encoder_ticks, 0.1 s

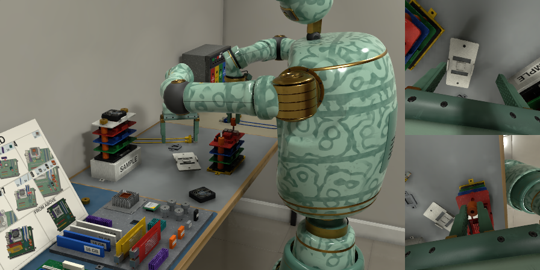R joints 94 53 -88 133 122 -110 25, 369 -196 145, 0 0 -100, -100 1 0, 18. L joints 91 -1 -90 70 115 -106 47, 510 -55 102, 1 0 -100, 84 54 1, 96. Torso joints 292. Base. Camera -159 1404 698, 35 -87 -34, -93 -38 1
3117,2651,1047,3556,3435,793,2337,18,3083,2037,1028,2840,3360,843,2586,96,292,0,0,2048

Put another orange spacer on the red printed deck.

3074,2655,1042,3551,3382,817,2324,14,3083,2037,1028,2841,3360,843,2586,96,292,0,0,2048
